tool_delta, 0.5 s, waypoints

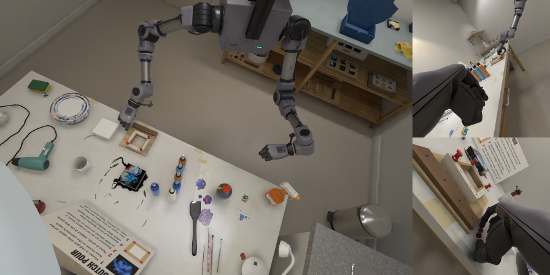R -297 1163 657, -34 94 1, -25 -8 -96, 15, tips 15 25 108, 23 67 110, 5 44 74, -11 40 66, -27 37 60. L 436 1028 455, -42 91 -3, 90 42 7, 0, tips 21 -44 80, 20 -45 124, 5 -44 74, -11 -40 66, -27 -38 60. Base. Camera 1914, 13 88 46, 99 -14 0

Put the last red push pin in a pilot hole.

R501500501500500500491t500504500i499491500m500500500r500500499l500500500 L500500500t500500500i500499501m500500500r500500500l500500500 B500500500
